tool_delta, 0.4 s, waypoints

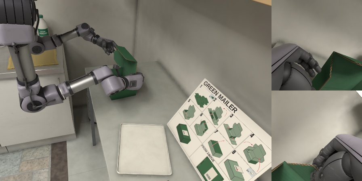R 38 546 897, 4 31 95, 100 0 -4, 0, tips 14 41 125, 21 54 125, 5 54 125, -12 43 56, -28 40 50. L -112 546 1150, 43 44 -79, -88 0 -48, 42, tips 15 -18 124, 23 -76 126, 5 -75 126, -11 -40 66, -27 -38 59. Base. Camera 722, 4 59 81, 100 -7 0

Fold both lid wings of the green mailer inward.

R500510494502500499500t502518493i499492497m500492496r500500500l500499501 L505451508478492511501t500500500i500500500m500501500r500500500l500500500 B500500500
